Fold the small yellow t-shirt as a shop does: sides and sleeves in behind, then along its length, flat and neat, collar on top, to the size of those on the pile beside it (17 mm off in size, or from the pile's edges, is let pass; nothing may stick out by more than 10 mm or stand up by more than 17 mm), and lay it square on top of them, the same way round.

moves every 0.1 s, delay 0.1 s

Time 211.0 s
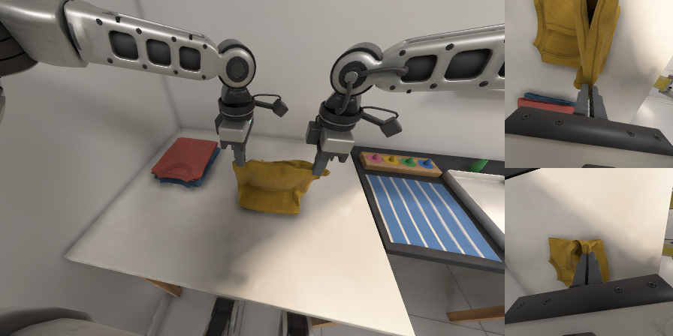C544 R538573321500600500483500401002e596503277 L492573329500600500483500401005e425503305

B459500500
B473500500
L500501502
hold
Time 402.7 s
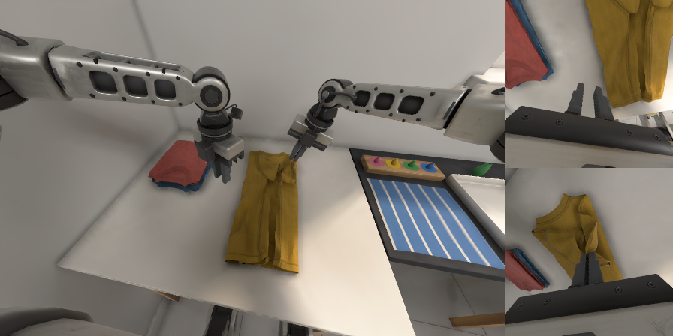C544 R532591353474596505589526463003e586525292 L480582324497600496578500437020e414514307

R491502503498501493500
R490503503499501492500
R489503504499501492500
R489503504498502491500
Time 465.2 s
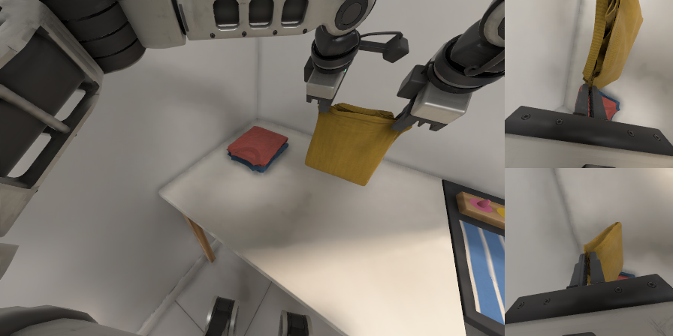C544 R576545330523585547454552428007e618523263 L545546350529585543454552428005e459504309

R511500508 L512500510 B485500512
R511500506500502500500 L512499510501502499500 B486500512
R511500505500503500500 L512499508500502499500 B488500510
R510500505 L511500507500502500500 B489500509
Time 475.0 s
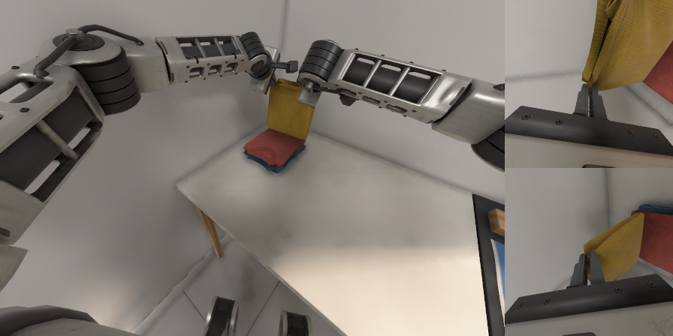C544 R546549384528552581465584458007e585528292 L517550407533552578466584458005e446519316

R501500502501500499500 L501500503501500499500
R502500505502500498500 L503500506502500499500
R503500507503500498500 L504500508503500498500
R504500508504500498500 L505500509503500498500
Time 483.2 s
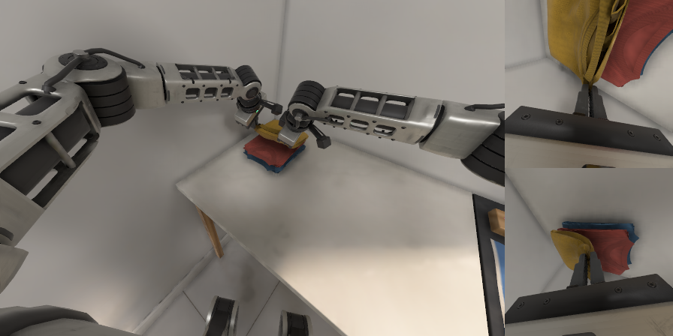C544 R530583367505583555445548432007e585533293 L501583390510584553445549432005e440525316

R498505498499500501500 L499505498499500500500
hold
R500500500
L500500500
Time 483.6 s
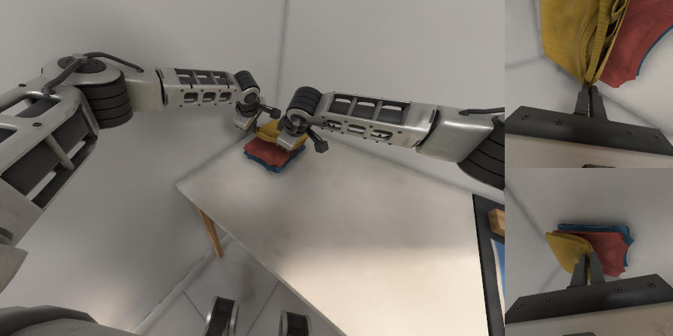C544 R529585366504584555444548432007e585534293 L500585390510585552445548432005e440525316

hold
R499502499 L499503499
R498505498 L498505498499500501500
R497508496 L497508497
R498509496499500501500 L497509496499500501500
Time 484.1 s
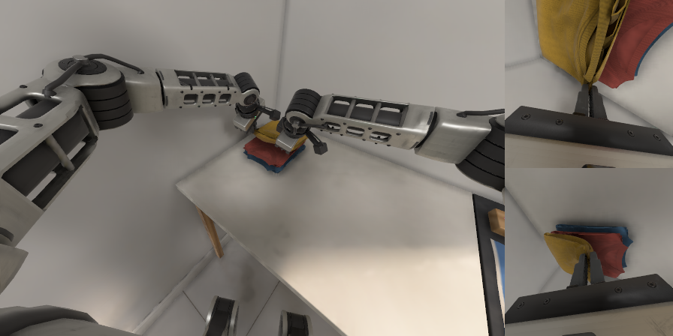C544 R529587365504584555444547432007e584535293 L500587389509585551444547432005e440526316

R498510496 L497510496
R497510497 L497510497499500501500
R497511497 L497511497
R497511497 L497511497
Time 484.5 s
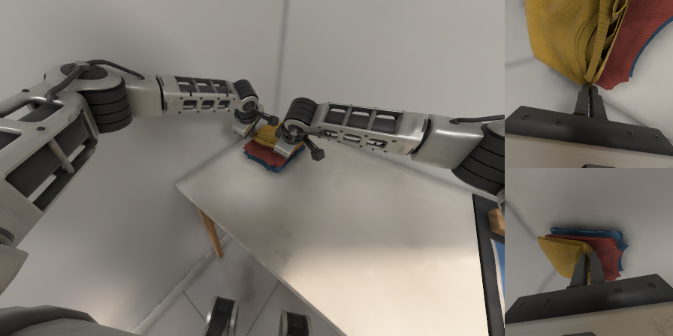C544 R528591364504584554444547432007e584537293 L499591387508586551444546431005e439528316

R498510497 L497511497
R498510497 L498510498
R498509498 L498508498
R499507498 L499507498
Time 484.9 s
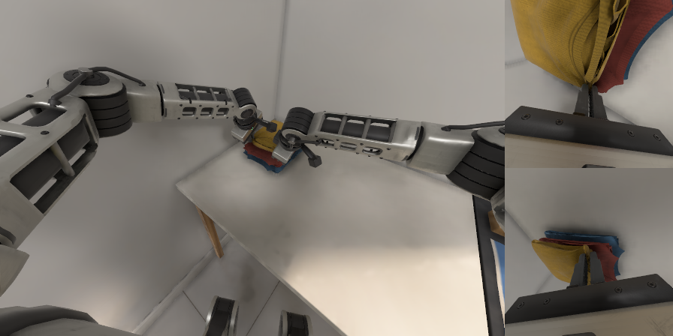C544 R527595363504584554444547432007e584539293 L498595386509586551444546431005e438530316

R500504499 L499505499
hold
hold
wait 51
R500501500497500502521 L499501500498500502523
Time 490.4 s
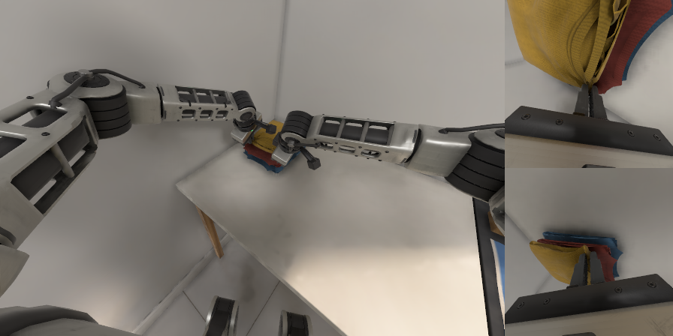C544 R527596362504584555444547432007e584540293 L498596386509585551444547432005e437530316

R499499500 L499500499497500502500
R500497500497500503500 L500498499497500503500
R499496500497500503500 L501497499497500502500
L501497500498500502500
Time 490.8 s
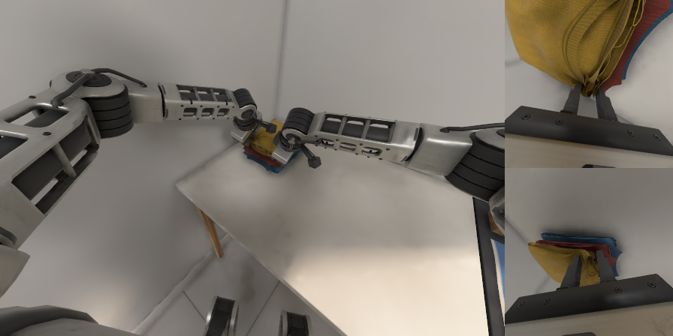C544 R526595362501586551442542430028e584539292 L497596386506588548442542430028e439529316

hold
L500500500500500500500
hold
hold
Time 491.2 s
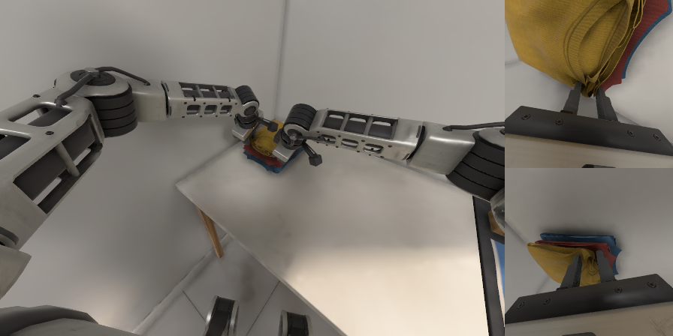C544 R526595362500587550442541430028e584539292 L497595386505588547442541429028e440529316

hold
hold
R499500499499500501518 L499500499499500501518
R499500497497500502500 L498500498498500502500
R498500497496500503500 L497499497497500503500
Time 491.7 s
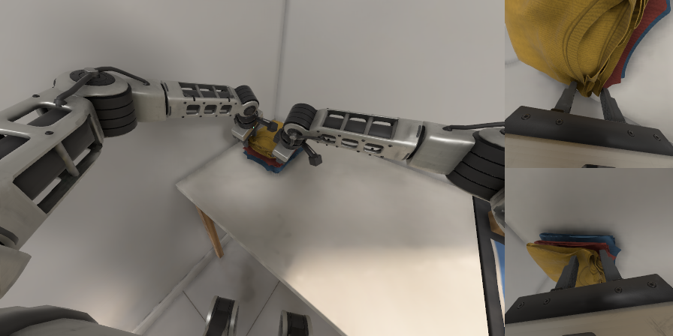C544 R526595362499588548441539429046e584539292 L497595385504589546441539429046e440529316

R497499496496500503500 L497499496496500503500e504496500
R496499496497500503500 L496499496496500503500e504494500
R496500495497500503500 L496499496496500503500e503498500
R496500495497500502500 L497500496497500503500e503499500
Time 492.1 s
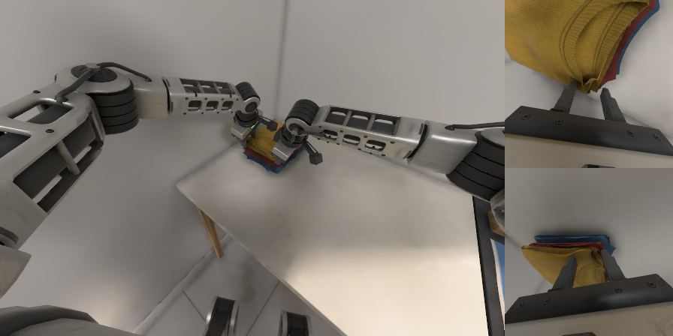C544 R525595360495590544440532427046e585539292 L495595384500591540440532427046e442528316

R497500495497500502500 L497500495497500502500
R497499497498500502500 L497499496498500502500
R498500497498500502500 L497500497498500501500
R498500498 L499501498499500501500
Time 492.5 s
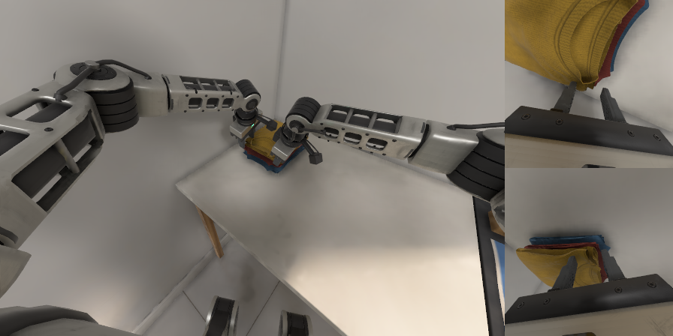C544 R523594358492591541439528426046e585539292 L494595382497593537439528426046e442527316

hold
L500500500
hold
hold
R501497499 L501499500499500500500
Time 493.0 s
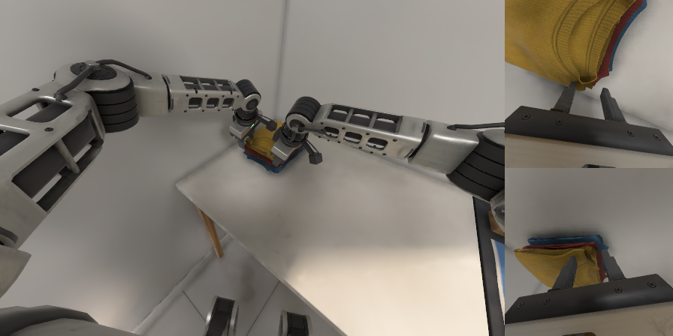C544 R523594358492591540439528426046e585539292 L494595382497593537439528426046e442527316

R502494498 L501497499
R504492497500499501500 L501497499499500501500
R504491496500499502500 L500496499498500501500
R505489495 L501496499
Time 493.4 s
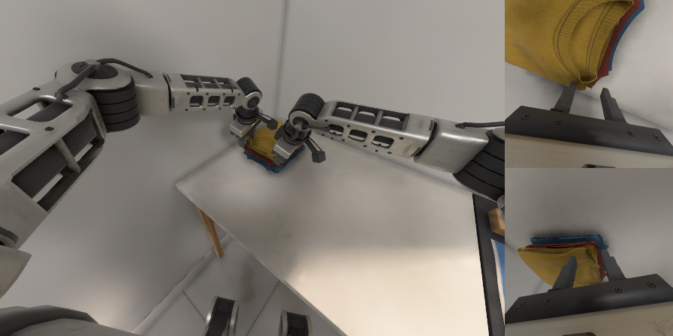C544 R524591357491591540439527425046e587538291 L494593381496594535439525425046e443527316

R506487494500500502500 L501497499498500500500
R507486492 L501498498498500501500
R509486490500500501500 L502499498497500501500
R508486490500500501500e513491493 L502499497497500501500
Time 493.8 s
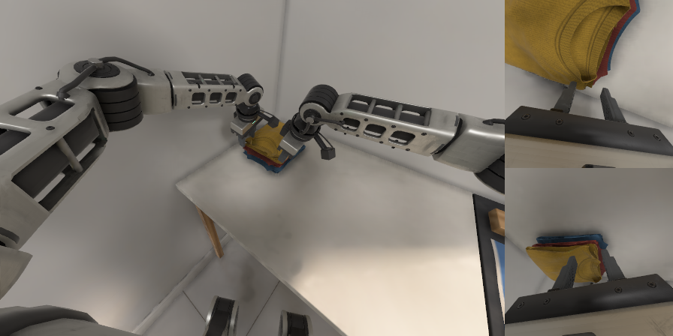C544 R527585353489591540439526425046e592536289 L495592381495595532438522424046e444526316

R507486491e511490494 L502500496496501501500
R506489492500499501500 L502500495495501501500
R505491493 L503501494495500501500
R504492495500500501500 L502500494495500501500
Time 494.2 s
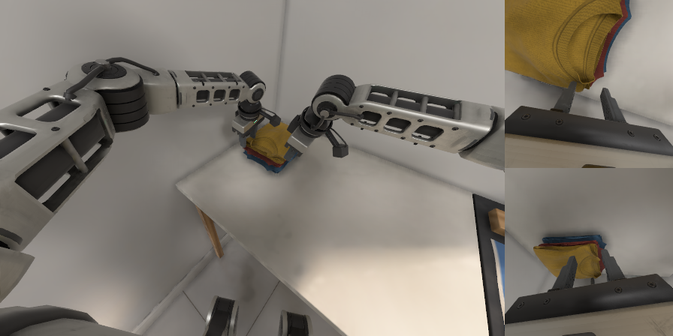C544 R530580350487590541439525425046e597533286 L496592379494596526438517424046e447527316

R503494495 L501501494495501502500
R502496497500500501500 L499503495496500501500
R501496498 L498505496
L497506497499500500500
